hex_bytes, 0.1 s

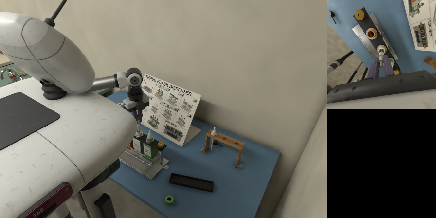R -130 627 846, -1 100 0, 81 1 58, 14. Base. Camera 852, -1 56 83, 100 1 0

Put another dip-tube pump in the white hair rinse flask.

8077F880D800800800FF8800800800
